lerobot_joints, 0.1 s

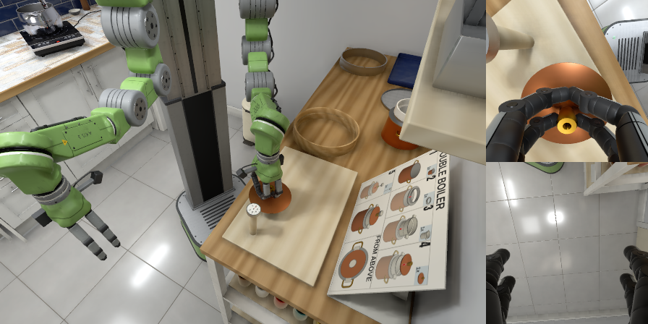R joints 40 -5 87 34 111 158 46, 423 -489 1051, 0 0 -100, 91 42 0, 126, tips 18 -74 147, 18 74 147, -18 74 147, -18 -74 147. L joints -29 -2 62 50 124 143 147, 483 -27 954, 0 -1 -100, -99 11 0, 0, tips 19 6 142, 18 -3 140, -18 -15 145, -18 16 145. Torso joints 767. Base. Camera 886 -334 1614, -60 34 -72, 52 86 -2
{"right_j1.pos": 40.4, "right_j2.pos": -4.7, "right_j3.pos": 87.3, "right_j4.pos": 34.1, "right_j5.pos": 111.2, "right_j6.pos": 158.0, "right_j7.pos": 46.1, "right_grip.pos": 100, "right_thumb_x.pos": 18.4, "right_thumb_y.pos": -73.8, "right_thumb_z.pos": 146.7, "right_index_x.pos": 18.4, "right_index_y.pos": 73.7, "right_index_z.pos": 146.7, "right_middle_x.pos": -18.4, "right_middle_y.pos": 73.7, "right_middle_z.pos": 146.7, "right_ring_x.pos": -18.4, "right_ring_y.pos": -73.7, "right_ring_z.pos": 146.7, "left_j1.pos": -28.9, "left_j2.pos": -1.6, "left_j3.pos": 62.1, "left_j4.pos": 49.9, "left_j5.pos": 124.4, "left_j6.pos": 142.6, "left_j7.pos": 146.8, "left_grip.pos": 0, "left_thumb_x.pos": 18.6, "left_thumb_y.pos": 6.2, "left_thumb_z.pos": 141.8, "left_index_x.pos": 18.4, "left_index_y.pos": -3.3, "left_index_z.pos": 140.5, "left_middle_x.pos": -18.4, "left_middle_y.pos": -15.5, "left_middle_z.pos": 145.3, "left_ring_x.pos": -18.4, "left_ring_y.pos": 16.2, "left_ring_z.pos": 145.3, "t1.pos": 767.3, "forward.pos": 0.0, "left.pos": 0.0, "turn_left.pos": 0.0}

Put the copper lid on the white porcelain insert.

{"right_j1.pos": 40.4, "right_j2.pos": -4.8, "right_j3.pos": 87.3, "right_j4.pos": 34.2, "right_j5.pos": 111.3, "right_j6.pos": 158.0, "right_j7.pos": 46.1, "right_grip.pos": 100, "right_thumb_x.pos": 18.4, "right_thumb_y.pos": -73.8, "right_thumb_z.pos": 146.7, "right_index_x.pos": 18.4, "right_index_y.pos": 73.6, "right_index_z.pos": 146.7, "right_middle_x.pos": -18.4, "right_middle_y.pos": 73.6, "right_middle_z.pos": 146.7, "right_ring_x.pos": -18.4, "right_ring_y.pos": -73.6, "right_ring_z.pos": 146.7, "left_j1.pos": -28.9, "left_j2.pos": -2.1, "left_j3.pos": 68.1, "left_j4.pos": 47.0, "left_j5.pos": 119.9, "left_j6.pos": 148.2, "left_j7.pos": 142.3, "left_grip.pos": 0, "left_thumb_x.pos": 18.6, "left_thumb_y.pos": -12.1, "left_thumb_z.pos": 130.6, "left_index_x.pos": 18.4, "left_index_y.pos": 22.6, "left_index_z.pos": 121.6, "left_middle_x.pos": -18.4, "left_middle_y.pos": 25.1, "left_middle_z.pos": 117.8, "left_ring_x.pos": -18.4, "left_ring_y.pos": -24.6, "left_ring_z.pos": 118.6, "t1.pos": 767.4, "forward.pos": 0.0, "left.pos": 0.0, "turn_left.pos": 0.0}
